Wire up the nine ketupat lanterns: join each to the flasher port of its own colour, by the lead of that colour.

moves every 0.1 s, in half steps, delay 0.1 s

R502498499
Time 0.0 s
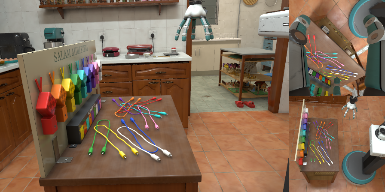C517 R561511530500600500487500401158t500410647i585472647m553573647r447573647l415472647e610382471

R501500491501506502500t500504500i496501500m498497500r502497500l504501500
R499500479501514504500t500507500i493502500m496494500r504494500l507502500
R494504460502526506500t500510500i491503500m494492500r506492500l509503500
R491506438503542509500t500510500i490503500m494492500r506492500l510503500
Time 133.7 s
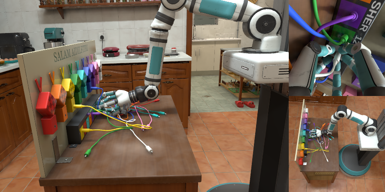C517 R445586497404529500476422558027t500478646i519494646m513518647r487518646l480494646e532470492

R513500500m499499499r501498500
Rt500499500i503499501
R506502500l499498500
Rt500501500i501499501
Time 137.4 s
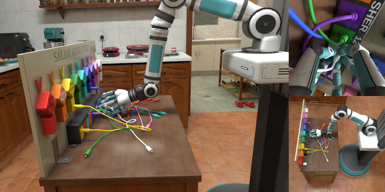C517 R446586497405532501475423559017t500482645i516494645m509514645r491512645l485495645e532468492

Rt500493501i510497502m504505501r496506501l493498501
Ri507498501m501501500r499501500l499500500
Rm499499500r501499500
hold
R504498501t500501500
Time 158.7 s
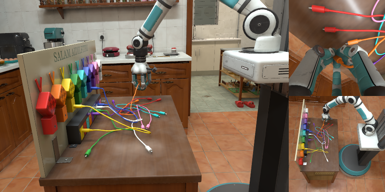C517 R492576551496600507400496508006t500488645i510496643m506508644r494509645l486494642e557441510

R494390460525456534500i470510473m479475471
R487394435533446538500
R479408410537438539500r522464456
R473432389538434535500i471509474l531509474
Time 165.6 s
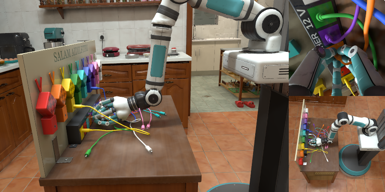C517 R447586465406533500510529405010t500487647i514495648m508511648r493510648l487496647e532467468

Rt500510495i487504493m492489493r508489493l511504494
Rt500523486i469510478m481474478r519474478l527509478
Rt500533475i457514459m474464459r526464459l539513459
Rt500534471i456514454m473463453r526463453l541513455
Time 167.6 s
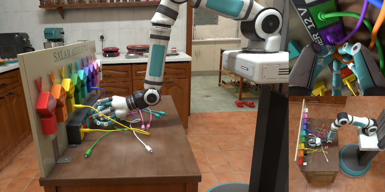C517 R446585465405533500510529405026t500478647i520493646m512517646r488517646l481494646e532466468

Ri507498501m501502501r499502501l498499501
Rt500502500m500499500l501500500
Rm499499500r501499500
R505498503r501499500
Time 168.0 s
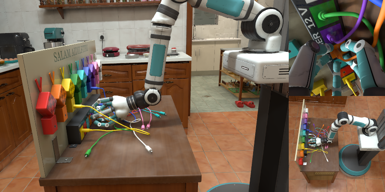C517 R446585465406533500510529405034t500475647i525492646m515520647r485521647l476492647e532466468

R509496501
R517492501499500498500i502500501
R528488502499500496500i501500501
R545478503496502493500
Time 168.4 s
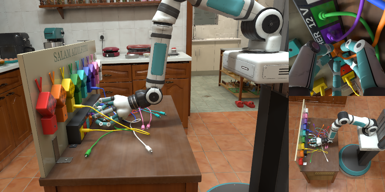C517 R449584465406534500510529405033t500476647i526492647m514520647r486520647l476492647e533465468

R566468503488506487500i499501500
R582460502471512482500i497501499
R593456503448524474500i497501499
R592456506434536470500
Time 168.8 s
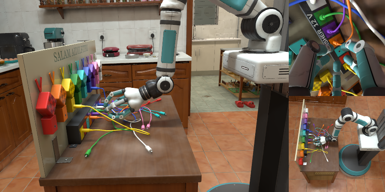C517 R464578466411545500506512401033t500476647i525492647m514520647r486520647l476492647e539453468

R580462509431544471500
R569472513431548473500i499500500
R559478515434552474500
R553480517438556475500
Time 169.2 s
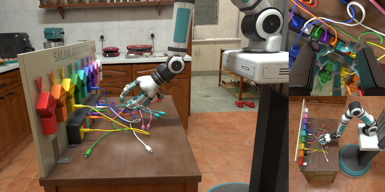C517 R481572467422562500472465411033t500476647i524493647m514520647r486520647l476492647e553435470

R548484519441558476500
R544490522441560476500
R541494523445564477500
R537496526449566478500
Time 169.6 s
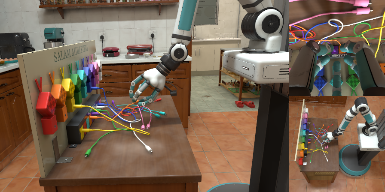C517 R491569471435576501432442455033t500476647i523493647m514520647r486520647l476492647e564426473

R533498526450568480500
R531500526452572479500
R531500526456572478500
R528500525462570478500
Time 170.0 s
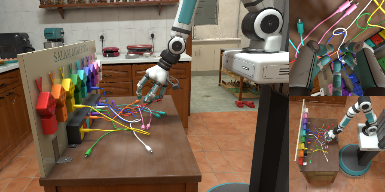C517 R499570476449586502416449517033t500476647i523493647m514520647r486520647l476492647e570422476

R524502524469562482500
R521504521473556485500
R522502523472562483500
R524502524471570480500
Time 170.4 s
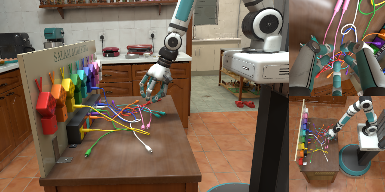C517 R504571481462592502430469564033t500476647i523493647m514520647r486520647l476492647e572421478

R522502525473572479500
R521504521477568480500
R520502519482568481500
R520502517481572479500
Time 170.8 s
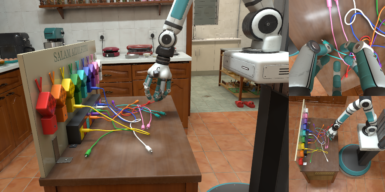C517 R509572485477597500470493595033t500476647i523493647m514520647r486520647l476492647e572421480

R520504517482578476500
R517510514486580473500
R514516510489576472500
R508528506492556475500
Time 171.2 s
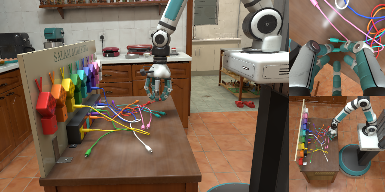C517 R513574488495600496527505596033t500476647i523493647m514520647r486520647l476492647e569423483

R503536503497532482500
R502530501499514490500
R502516501499504496500
hold
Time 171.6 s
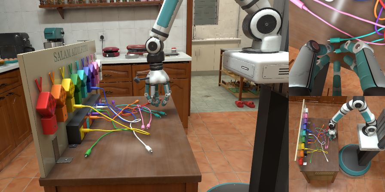C517 R514580489506600494548503588033t500476647i523493647m514520647r486520647l476492647e561429485

R502500501
hold
hold
R497508497498510499500
R494518494495518497500
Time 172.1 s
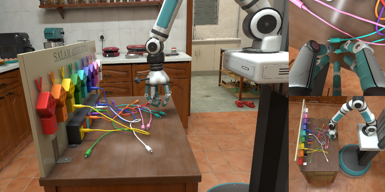C517 R514581489506600493548503588033t500476647i523493647m514520647r486520647l476492647e560429485

R491528492494522495500
R491534492494524495500
R494532494494518495500
R499526496498510499500
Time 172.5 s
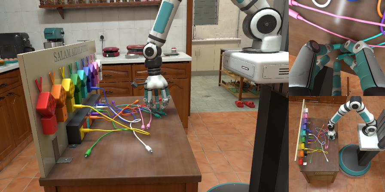C517 R512587487508599489561504579033t500476647i523493647m514520647r486520647l476492647e554434486

R501520498
R502516499501502502500
R500510500506500505500
R502506499511500507500
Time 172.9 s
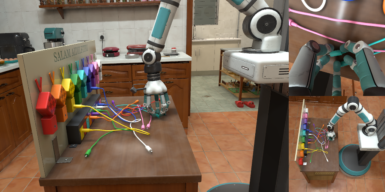C517 R512592486508599487565505576033t500476647i523493647m514520647r486520647l476492647e551438487

R503504497513500509500l501500500
R503504497511500507500
Rl502501500
R502502501502500501500
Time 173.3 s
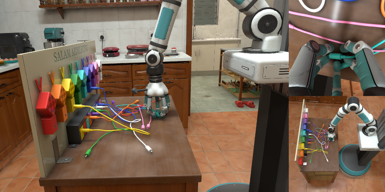C517 R512593486503600495565502576032t500476647i523493647m514520647r486520647l476492647e551437484

hold
hold
hold
Rt500501500m501500500r500499500
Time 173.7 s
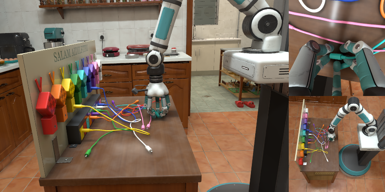C517 R512593486502600496565501576032t500476647i523493646m514520646r486520647l477493647e551437483

Rt500505500i496501500m498497500r503496500
Rt500505500m498496500
R506500498t500506500i496501500r503496500
R505498496t500506500i495501500m497496500r503495500
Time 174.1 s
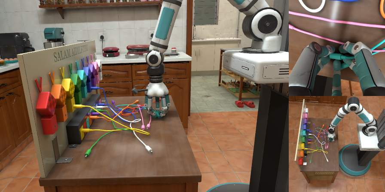C517 R512593486502600496565501576025t500480647i520494646m512517646r488517647l477493647e551437483

R504492499t500505500i496501500m497496500r503495500
R502488501t500506500i495502500m497496500r503495500
R501484504t500506500i500501500m500499500r504495500
R500482506t500506499r504495499
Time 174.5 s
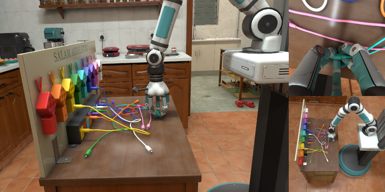C517 R512591485502600496565501576015t500486647i517494647m510515647r491512647l477493647e552436483

R496482507t500503498i495502498m497496498r503497498l503501499
R495484510t500505496i489504495m493491495r505492494l508502497
R495484512t500508495i486505493m491488493r507489492l511503495
R495482512i489505494m493489493
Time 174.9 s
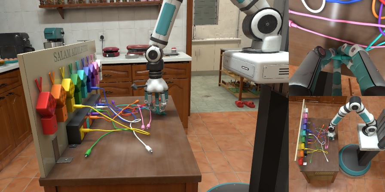C517 R511588487502600496565501576012t500488647i514494646m509513647r492511647l480493646e554434484

R495480512t500505497i495503497m497494497r504493495l505502497
R497476509m498494497
R498476507i495504497r504492495
R499484504
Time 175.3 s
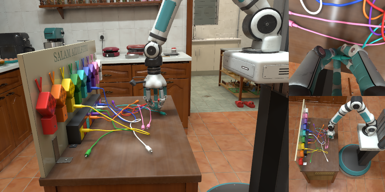C517 R510584489502600496565501576011t500488646i514494646m508513646r493511646l480494646e557432484

R501492504
hold
hold
R501498504t500508496i492505495m496491495r505489494l508504496
R498496507t500515490i481509487m490482487r511480485l518507489
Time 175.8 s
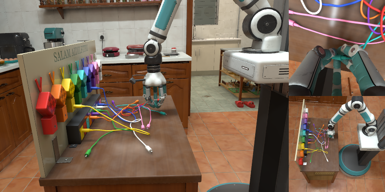C517 R510582489502600496565501576011t500488646i514494646m508513646r493511646l480494645e558431485

R497494509t500523484i471512477m483474477r518472475l529510480
R497494509t500524483i470512476m483473476r519471472l530510478
R496494507i474511479m485475478r518470472l524508483
R496494507
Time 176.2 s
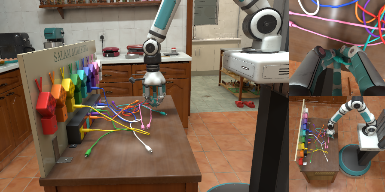C517 R509581491502600496565501576007t500489645i510496644m506510644r494511646l486496643e558431485

R497492509t500523483
R499492509m485476479r517470472l522507484
R499496504
R501498502
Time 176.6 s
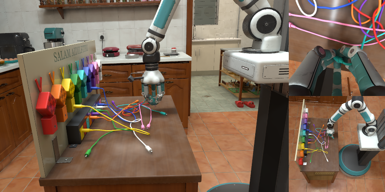C517 R508580493502600496565501576007t500489645i510496644m506510644r494511646l486496643e559431486

Rt500524482r517469470l523507484
Ri474510478m484476477r518468469l523507483
Rt500525481m484475476r518468468l524507482
R502492501501498502500
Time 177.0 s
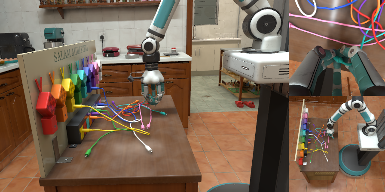C517 R508580493502600496565501576007t500489645i510496644m506509644r494510646l486496643e559431486

R502480501502496506500
R502468499501484510500
R499460498503464518500
R499460496507444523500i474511478m484475477r517467468l524507483
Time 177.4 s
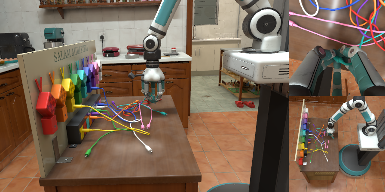C517 R507577493498600497560503580006t500489645i510496644m506509644r494510646l486496643e562428485

R498464494512430526500t500527479i472512476m483474475r518466465l526508481
R495468491516422526500t500529477i470512473m482472472r520464462l528509479
R494474487520420525500t500531474i467513468m480470467r522462456l531510474
R493478483523424522500t500532472i466513466m479469465r522462453l532510472
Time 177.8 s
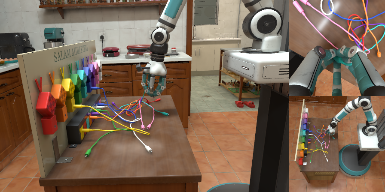C517 R506569491481598500515503599006t500490645i510496644m506509644r494510646l486496643e572421483

R493482483525428520500t500532473i466513467m479469466
R492486481526430517500r522462454
R491488478529430518500t500531474i464512462m478468462r524465458l535510467
R490490474531428518500
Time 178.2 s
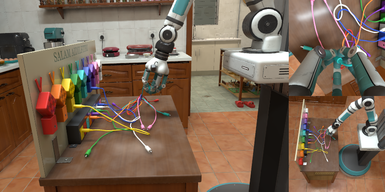C517 R504565488465594503461483591006t500490645i509497644m506509644r493510645l486496643e577419480

R490492474527438515500
R492492480522452512500
R494494481522458510500
R491496478526452511500
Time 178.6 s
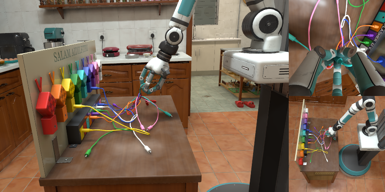C517 R501564482454589503429461559006t500490645i509497644m506509644r494510645l486496643e578418478

R487498471536440514500
R485498465543430516500
R485498463547428517500
R482500462549430516500
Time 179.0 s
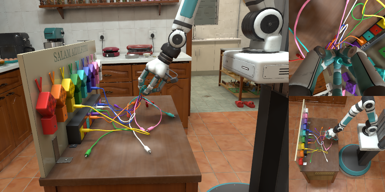C517 R497563476444583503418444513006t500490645i509497643m506509644r494510645l486496643e576419476

R480504462549432516500
R476508463551432518500
R472510463556434519500
R470514463558438518500
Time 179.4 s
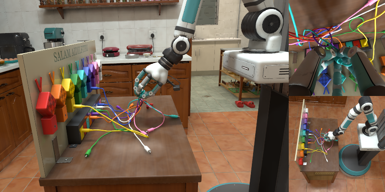C517 R492564468433574500435442451006t500490645i509497643m506509644r494510645l486496643e570422472

R467520466558440518500
R455528470560442519500
R446538473565444520500
R432550477565450522500
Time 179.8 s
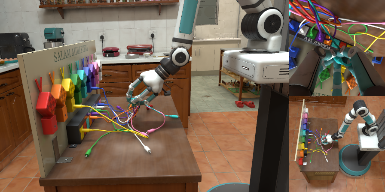C517 R484568460424565499474468409006t500490645i509497643m506509644r494510645l486496643e559430466

R418560483564456524500
R407560491558464524500
R405552496545476524500
R418536500529488520500
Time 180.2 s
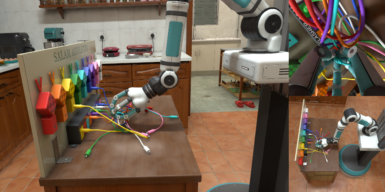C517 R466581455414552499509513401006t500490645i509497643m506509644r494510645l486496643e543449461

R438522502515496514500
R459512502505498509500
R476506503499500504500
R489502503
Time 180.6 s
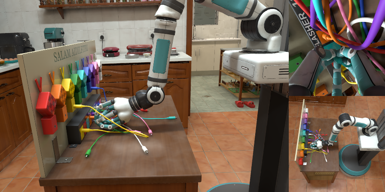C517 R451587455409542501512529405006t500490645i509497643m506509644r494511645l486496643e535462460

hold
R499498502
hold
hold
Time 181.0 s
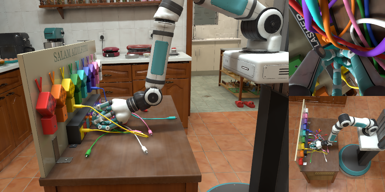C517 R449587455409541501512528405006t500490645i509497643m506509644r494511645l486496643e535463460

hold
hold
hold
R496496501501498502500
